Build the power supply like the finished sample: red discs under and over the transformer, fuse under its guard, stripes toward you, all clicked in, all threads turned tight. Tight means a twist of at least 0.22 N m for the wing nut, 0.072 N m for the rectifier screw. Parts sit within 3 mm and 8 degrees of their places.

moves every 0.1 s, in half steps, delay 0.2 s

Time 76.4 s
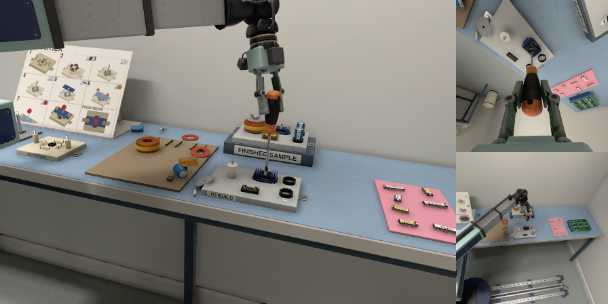C522 R527542440521594473577501564032e495491445

R498498492500356498500
R500500490500360498500
R502500490498362500500
R502500492498366500500
R504498494500366500500
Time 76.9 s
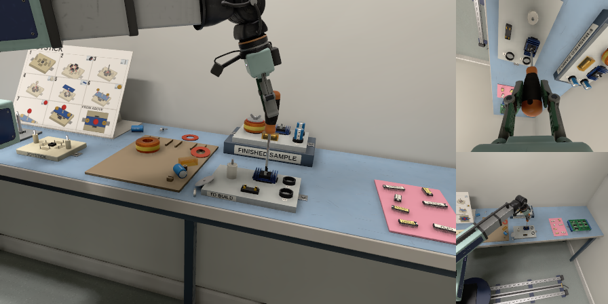C522 R526542438534594506481500598032e484492427

R506500494500364500500
R508500494500362500500
R508500496500356498500
R510498498500352500500
R510498500502350500500
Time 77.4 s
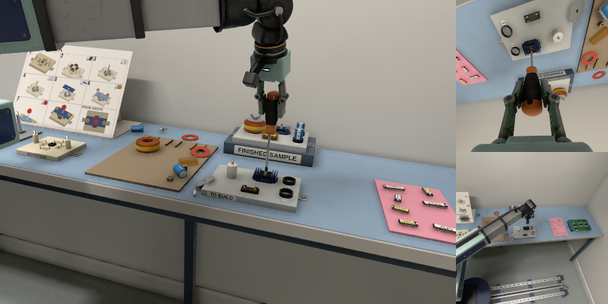C522 R528542437513594531407500537032e494492413

R510500502500348500500
R508500504502348500500
R506502506500362500500
R506508504500408500500
R502512500500468500500
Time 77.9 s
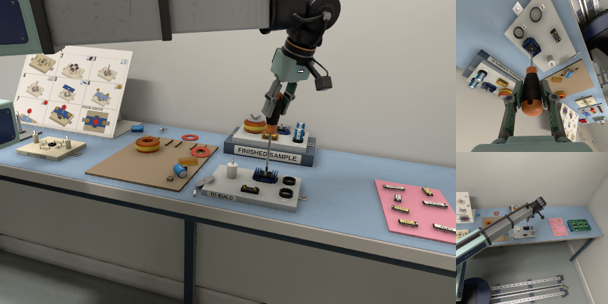C522 R529542437478594526425501434032e516491414

R498510498500542500500
R494510496500596498500
R492508496500628498500
R492508496500638498500
R492508498500642500500
